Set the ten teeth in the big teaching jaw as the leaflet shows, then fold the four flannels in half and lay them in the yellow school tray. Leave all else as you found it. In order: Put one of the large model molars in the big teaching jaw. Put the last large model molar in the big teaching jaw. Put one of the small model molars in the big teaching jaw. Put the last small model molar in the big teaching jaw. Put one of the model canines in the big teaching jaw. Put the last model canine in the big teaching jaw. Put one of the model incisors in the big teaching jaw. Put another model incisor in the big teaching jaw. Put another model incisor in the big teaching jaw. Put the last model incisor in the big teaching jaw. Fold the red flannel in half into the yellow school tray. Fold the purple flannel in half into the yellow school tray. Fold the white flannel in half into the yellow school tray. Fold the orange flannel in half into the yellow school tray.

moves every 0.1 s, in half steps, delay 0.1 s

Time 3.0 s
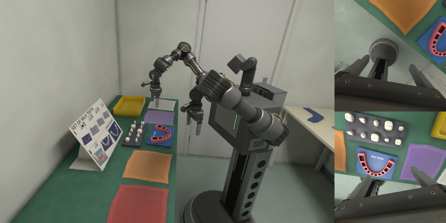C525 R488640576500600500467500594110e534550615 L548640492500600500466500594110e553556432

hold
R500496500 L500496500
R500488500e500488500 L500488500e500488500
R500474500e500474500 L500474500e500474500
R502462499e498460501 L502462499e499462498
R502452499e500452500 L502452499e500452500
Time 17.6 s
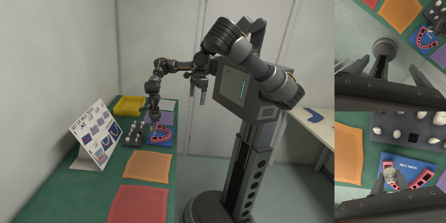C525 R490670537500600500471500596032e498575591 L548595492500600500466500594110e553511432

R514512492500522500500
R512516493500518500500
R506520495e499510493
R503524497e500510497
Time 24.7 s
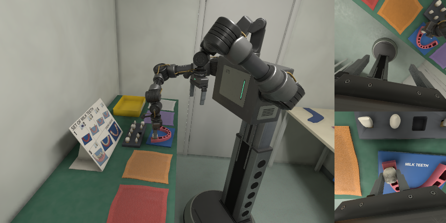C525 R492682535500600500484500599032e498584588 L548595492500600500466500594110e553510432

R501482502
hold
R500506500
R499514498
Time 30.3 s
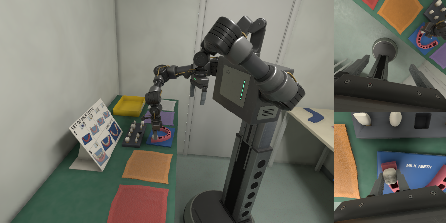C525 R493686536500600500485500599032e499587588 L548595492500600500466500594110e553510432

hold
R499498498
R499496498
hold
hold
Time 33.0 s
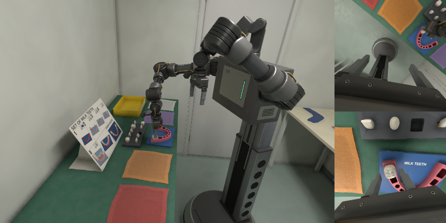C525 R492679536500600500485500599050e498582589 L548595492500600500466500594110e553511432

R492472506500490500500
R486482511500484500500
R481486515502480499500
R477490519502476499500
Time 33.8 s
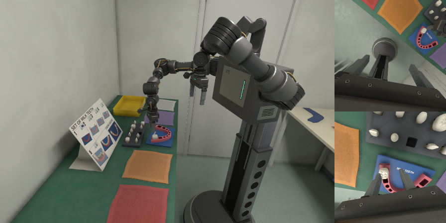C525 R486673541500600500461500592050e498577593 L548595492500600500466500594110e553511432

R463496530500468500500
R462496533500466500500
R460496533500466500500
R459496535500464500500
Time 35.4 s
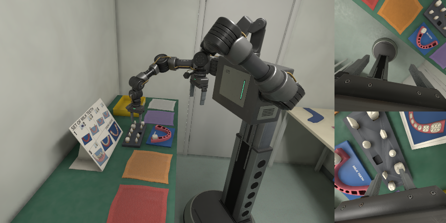C525 R455673566501600500404501527050e498570595 L548595492500600500466500594110e553511432

R475510523500474500500
R478512518500478500500
R483514514500480500500
R489518509501486502500
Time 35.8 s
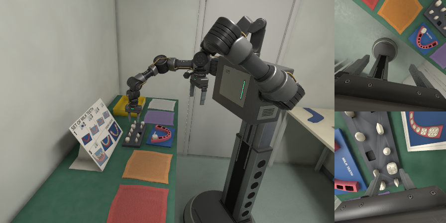C525 R451675570501600500401501511050e497571592 L548595492500600500466500594110e553511432

R494522505
R498520501500498500500
hold
hold
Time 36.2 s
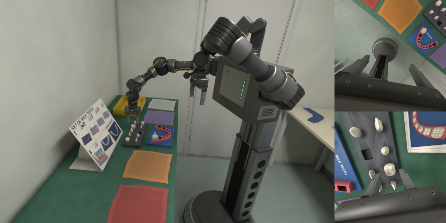C525 R449679571500600500400500506050e497574590 L548595492500600500466500594110e553511432

hold
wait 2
R500510500
R500520500
R502530499
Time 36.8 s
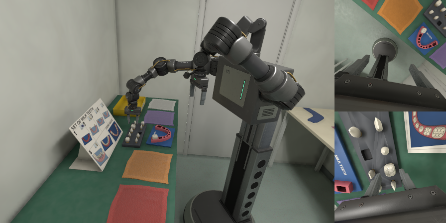C525 R449680571500600500400500506050e497575590 L548595492500600500466500594110e553511432

R502534499
R500532500
R500528500
R499516498
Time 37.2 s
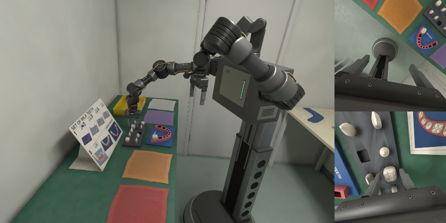C525 R449686571501600500400501506050e497579587 L548595492500600500466500594110e553511432

R502508499
hold
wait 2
R500498500500500500460
R500500500500500500460
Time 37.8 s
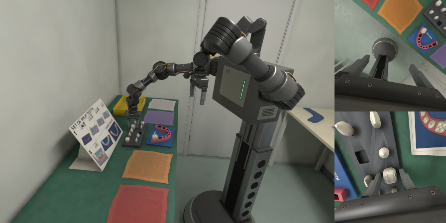C525 R450688571500600500400500506050e497581586 L548595492500600500466500594110e553511432

R500500500500500500460
R500500500500500500460
R500498500500500500467
hold
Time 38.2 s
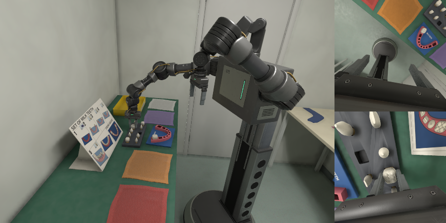C525 R449688571500600500400500506032e497581586 L548595492500600500466500594110e553511432

hold
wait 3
R500486500
R502470499
R500460500
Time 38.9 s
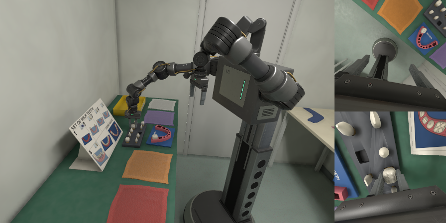C525 R449686571500600500400500506032e497581587 L548595492500600500466500594110e553511432

R502460499
R500460500
R502460499
R500460500500500500500
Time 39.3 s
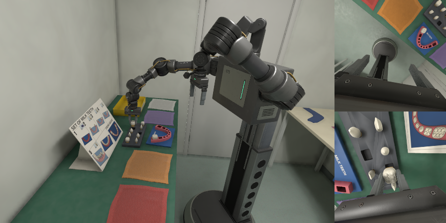C525 R449679571500600500400500506032e497575590 L548595492500600500466500594110e553511432

R503462500
R508468501500494500500
R517476502500486500500e505472519
R522482502500480500500
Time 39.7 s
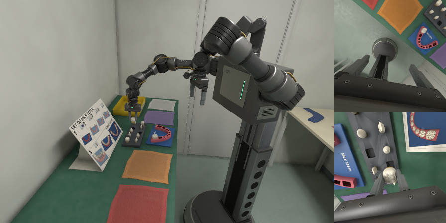C525 R450672571500600500400500504032e498570593 L548595492500600500466500594110e553511432

R529486505500476500500
R537488504500474500500
R541490506500472500500
R547492504499470498500e517496540
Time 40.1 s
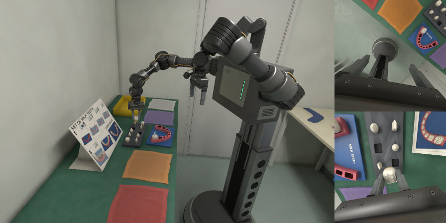C525 R456669571500600500401500488032e499566598 L548595492500600500466500594110e553511432

R549494507499468498500e520500543
R552494507500466500500
R555494507500464500500
R556496506500462500500
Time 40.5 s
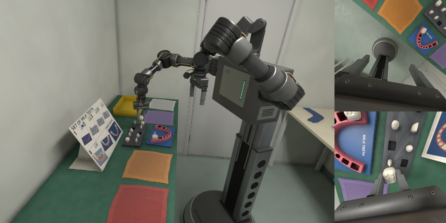C525 R465668573500600500406500467032e503565606 L548595492500600500466500594110e553511432

R559498506502462499500
R558500508502464499500e522506536 Le500498500
R558498508500464500500
R558500508499464498500
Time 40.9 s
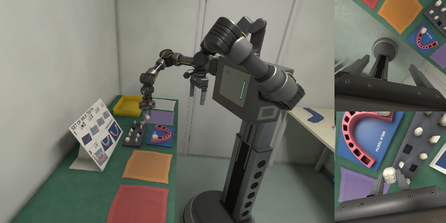C525 R476668574500600500417500445032e507564612 L548595492500600500466500594110e553511432

R556502506499464498500
R553504506500466500500
R551504505500466500500
R548506505500468500500
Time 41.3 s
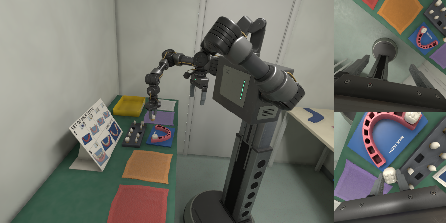C525 R487669575500600500432500427032e511565619 L548595492500600500466500594110e553510432

R545506505500470500500e519514523
R541508506500472500500e517518517
R535510505500474500500
R528512503499478498500
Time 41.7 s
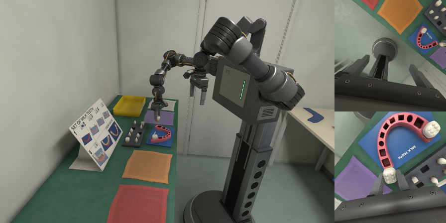C525 R495670576500600500447500415032e514567623 L548595492500600500466500594110e553511432

R522518502500482500500
R513522500500488500500
R507528499
R503532500
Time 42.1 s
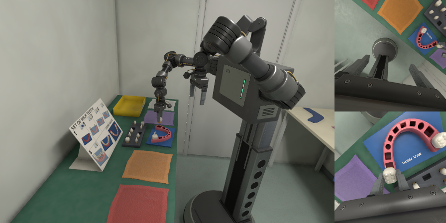C525 R498674577500600500457500410032e515569624 L548595492500600500466500594110e552510432

R500530500
R500520500
hold
hold
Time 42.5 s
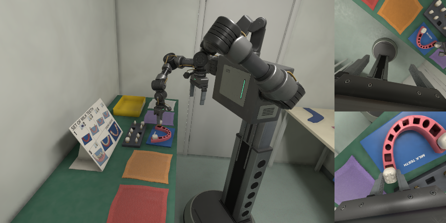C525 R498679577500600500457500410032e514571623 L548595492500600500466500594110e552510432

hold
R500500500
hold
R498504501
R498508501
R500514500
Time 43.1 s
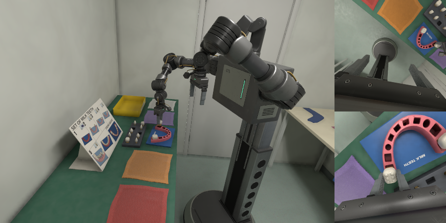C525 R498679577500600500457500410032e514572623 L548595492500600500466500594110e552510432

R500516500
R500518500
R500518500
R500518500
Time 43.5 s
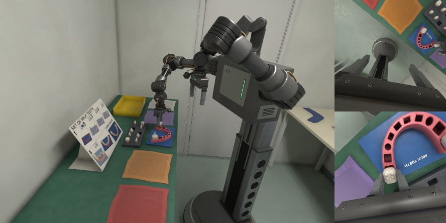C525 R498682577500600500457500410032e514573622 L548595492500600500466500594110e552510432

R500516500
R500516500
R500516500
hold
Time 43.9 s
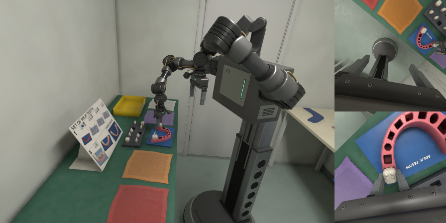C525 R498685577500600500457500410032e514575621 L548595492500600500466500594110e552510432

R500506500
hold
hold
R500506500500500500518
hold
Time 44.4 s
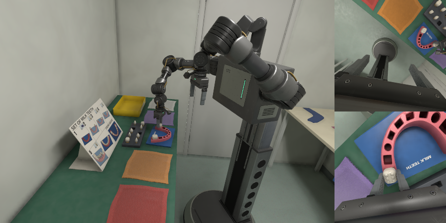C525 R498686577500600500457500410032e514576621 L548595492500600500466500594110e552510432

hold
hold
hold
hold
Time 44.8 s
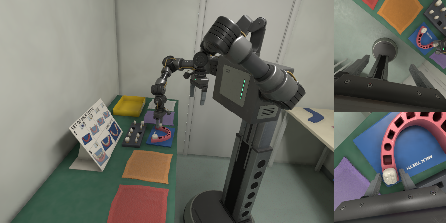C525 R498687577500600500457500410050e513576621 L548595492500600500466500594110e552510432

R502496499
R502486499
R500474500
R500464500
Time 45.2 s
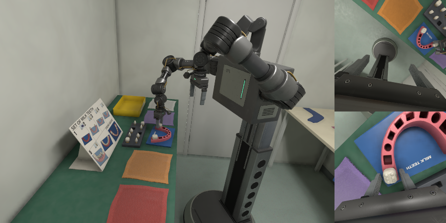C525 R498685577500600500457500410050e513576621 L548595492500600500466500594110e552510432

R500462500
R502462499
R500464500e501478504
R496468501500506500500
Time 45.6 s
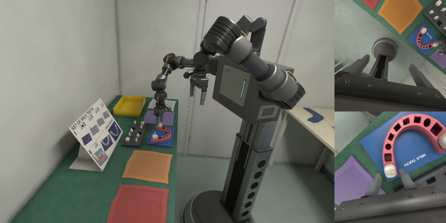C525 R498678577500600500457500410050e515572623 L548595492500600500466500594110e552510432

R490474503500514500500
R484480503500520500500
R480488504500524500500
R475490504500526500500
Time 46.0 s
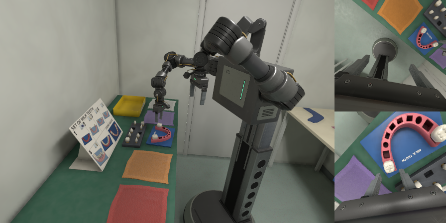C525 R496674578500600500449500414050e515569624 L548595492500600500466500594110e553510432

R473492504500528500497
R469492507500530500500
R469494507502532499500
R465496508500534500500
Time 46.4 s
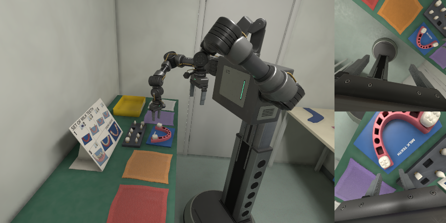C525 R491672579500600500434500425047e515569624 L548595492500600500466500594110e553510432

R464498506500536500500
R463500509500536500500
R462500507500538500500
R462500507500538500500
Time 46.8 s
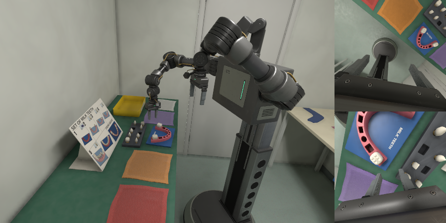C525 R484672580500600500418500443047e513569622 L548595492500600500466500594110e553510432

R462502507500536500500e486498483
R463504509500536500500
R462504507501536502500
R465506508500536500500
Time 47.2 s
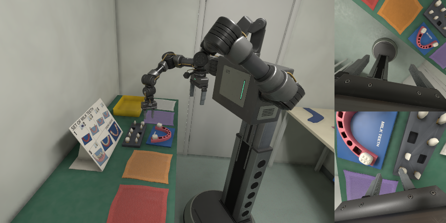C525 R477672582500600500407500464047e511569619 L548595492500600500466500594110e553510432

R465508508500534500497
R469510507500532500497
R471510505501530502497
R474510506501528502497
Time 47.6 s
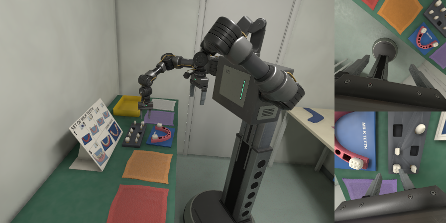C525 R470674583500600500401500486044e509571616 L548595492500600500466500594110e553510432

R478512505500526500500
R483516504500522500500
R487522503500518500500
R491526502500512500500
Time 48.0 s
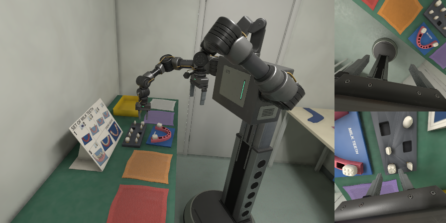C525 R466677584500600500400500502044e508573614 L548595492500600500466500594110e553510432

R496530501
R499532498
R500534500
R502534499
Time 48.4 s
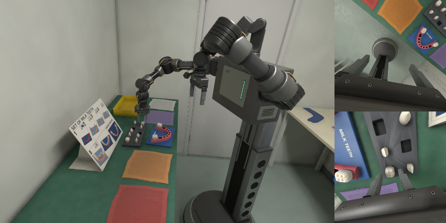C525 R465683584501600500400501506044e507577611 L548595492500600500466500594110e553510432

R500532500
R502522499
hold
hold
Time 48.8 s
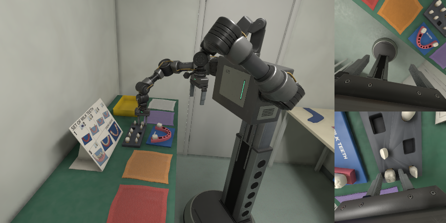C525 R465688584501600500400501506044e506580609 L548595492500600500466500594110e553510432

hold
R500498500500500500460
R500498500500500500460
R500500500500500500460
hold
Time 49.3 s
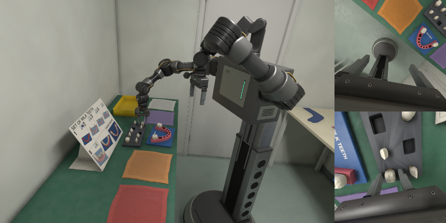C525 R465688584500600500400500506035e506580609 L548595492500600500466500594110e553510432

R500500500500500500471
hold
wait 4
R500484500
R500470500
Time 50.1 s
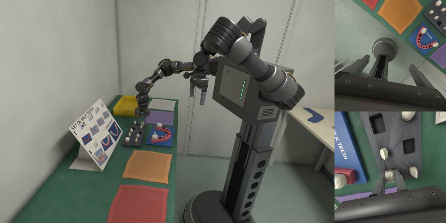C525 R465688584501600500400501506025e506580609 L548595492500600500466500594110e553510432

R500460500
R503460500e500472510
R502460499
R500458500
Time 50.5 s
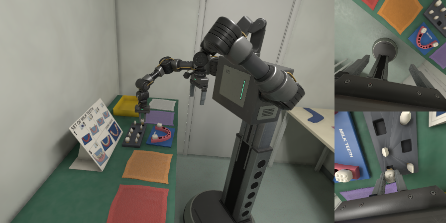C525 R466681584500600500400500506025e507577612 L548595492500600500466500594110e553510432

R500460500
R502462499500498500500
R507468497500492500500
R516474495500486500500
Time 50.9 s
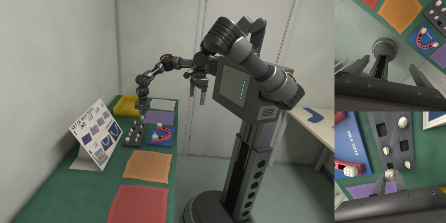C525 R466673584500600500400500505025e508572614 L548595492500600500466500594110e553510432

R526480494500480500500
R534484491500474500500
R541488487500470500500
R546490486500468500500
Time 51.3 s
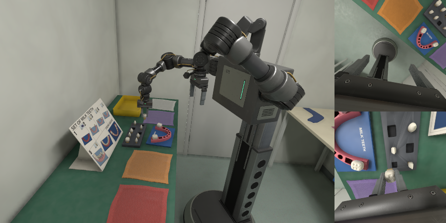C525 R471670583500600500400500491025e510569617 L548595492500600500466500594110e553510432

R550492485500466500500
R554494484500464500500
R556496483500462500500
R557496482500462500500e510494512
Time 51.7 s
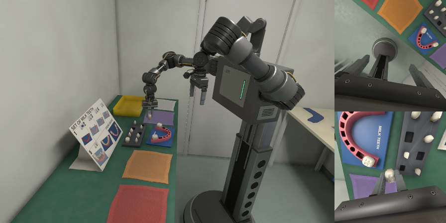C525 R480668580500600500405500469025e512568621 L548595492500600500466500594110e553510432

R559498484499462498500e508494509
R559500484499462498500
R557502485500462500500
R553502483500464500500
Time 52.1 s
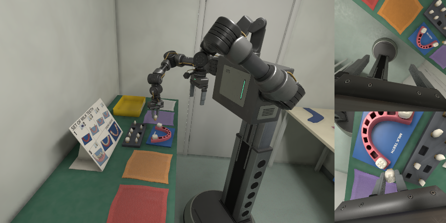C525 R491668577500600500416500446025e514567623 L548595492500600500466500594110e553510432

R551504484500466500500
R550508485502466499500
R544508488500468500500
R540510489499472498500
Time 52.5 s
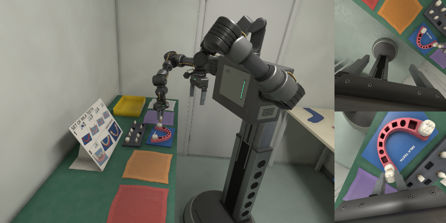C525 R501669574500600500430500428025e515568624 L548595492500600500466500594110e553510432

R531514490499476498500
R525518493500480500500
R515524496500486500500
R506530498
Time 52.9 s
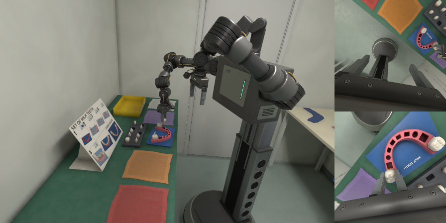C525 R506672572500600500442500418025e515570623 L548595492500600500466500594110e553510432

R500532500
R500530500e493512488
R500520500
hold
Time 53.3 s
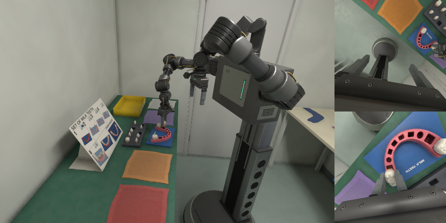C525 R507678572500600500444500417025e514573622 L548595492500600500466500594110e553510432

hold
hold
R502504499
R502510499
R502514499
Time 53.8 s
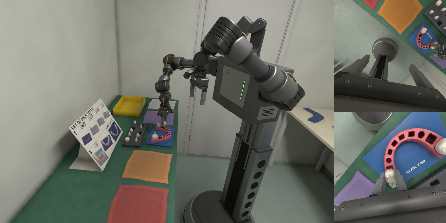C525 R507679572500600500444500417025e514574622 L548595492500600500466500594110e553510432

R500516500
R501518502
R500518500
R502518499
